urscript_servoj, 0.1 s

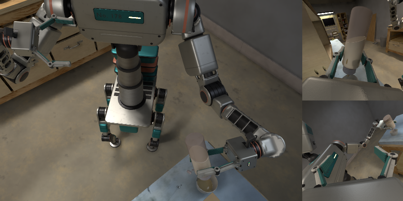R joints 48 31 -7 123 -87 96 -24, 368 -108 358, -20 97 -14, 90 12 -41, 144. L joints 43 23 21 65 -132 124 46, 672 358 151, 36 -93 -6, -87 -31 -39, 57. Torso joints 341. Camera 952 225 885, -58 -6 -81, -11 99 1
servoj([0.8311, 0.5340, -0.1146, 2.1391, -1.5157, 1.6825, -0.4179]) # right
rq_move(0) # right
servoj([0.7558, 0.3963, 0.3677, 1.1288, -2.2973, 2.1596, 0.8031]) # left
rq_move(153) # left
set_torso([0.341])

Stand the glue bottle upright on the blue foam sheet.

servoj([0.8297, 0.5343, -0.1137, 2.1404, -1.5154, 1.6823, -0.4179]) # right
servoj([0.7217, 0.3889, 0.3799, 1.1905, -2.2895, 2.1669, 0.6699]) # left
rq_move(157) # left
